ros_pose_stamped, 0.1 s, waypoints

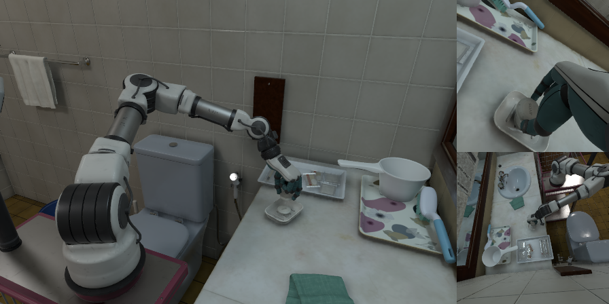R 738 -419 872, 1 0 -100, -29 -96 0, 23, tips 15 20 124, 15 73 125, 6 44 63, -10 42 56. Camera -88 -554 1439, 82 34 -45, 38 -92 0
pose: {position: {x: 0.7383, y: -0.4194, z: 0.8716}, orientation: {x: 0.989, y: -0.146, z: 0.003, w: 0.002}}
gripper: {position: 0.0234}
thumb: {thumb_x: 0.0147, thumb_y: 0.0201, thumb_z: 0.1244}
index: {index_x: 0.0150, index_y: 0.0729, index_z: 0.1255}
middle: {middle_x: 0.0062, middle_y: 0.0442, middle_z: 0.0632}
ring: {ring_x: -0.0100, ring_y: 0.0422, ring_z: 0.0565}

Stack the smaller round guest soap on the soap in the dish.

pose: {position: {x: 0.7232, y: -0.4195, z: 0.8708}, orientation: {x: 0.983, y: -0.185, z: -0.004, w: 0.001}}
gripper: {position: 0.0083}
thumb: {thumb_x: 0.0158, thumb_y: 0.0350, thumb_z: 0.1214}
index: {index_x: 0.0168, index_y: 0.0573, index_z: 0.1224}
middle: {middle_x: 0.0062, middle_y: 0.0442, middle_z: 0.0631}
ring: {ring_x: -0.0100, ring_y: 0.0414, ring_z: 0.0570}
